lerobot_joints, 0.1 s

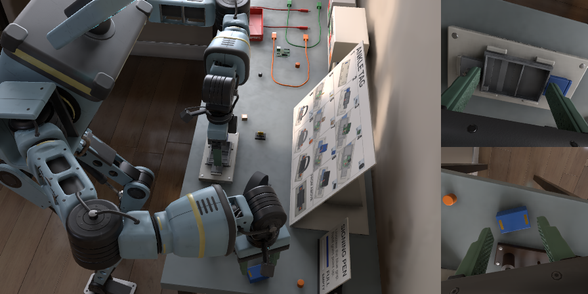R joints 129 51 -102 81 96 -85 -89, 585 -368 57, 0 1 -100, -88 -48 0, 58. L joints 121 9 -93 101 89 -87 -84, 432 -31 37, 1 0 -100, -7 100 0, 86. Torso joints 351. Base. Camera 616 -924 1054, -13 66 -74, 98 20 0
{"right_j1.pos": 128.8, "right_j2.pos": 51.3, "right_j3.pos": -101.7, "right_j4.pos": 81.5, "right_j5.pos": 95.9, "right_j6.pos": -85.0, "right_j7.pos": -89.3, "right_grip.pos": 52, "left_j1.pos": 121.0, "left_j2.pos": 9.3, "left_j3.pos": -93.1, "left_j4.pos": 100.7, "left_j5.pos": 88.9, "left_j6.pos": -87.0, "left_j7.pos": -84.3, "left_grip.pos": 78, "t1.pos": 351.2, "forward.pos": 0.0, "left.pos": 0.0, "turn_left.pos": 0.0}

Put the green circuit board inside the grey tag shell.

{"right_j1.pos": 128.8, "right_j2.pos": 51.2, "right_j3.pos": -101.7, "right_j4.pos": 81.5, "right_j5.pos": 95.9, "right_j6.pos": -85.0, "right_j7.pos": -89.2, "right_grip.pos": 52, "left_j1.pos": 122.2, "left_j2.pos": 12.0, "left_j3.pos": -91.5, "left_j4.pos": 102.5, "left_j5.pos": 90.4, "left_j6.pos": -88.4, "left_j7.pos": -84.2, "left_grip.pos": 78, "t1.pos": 351.3, "forward.pos": 0.0, "left.pos": 0.0, "turn_left.pos": 0.0}
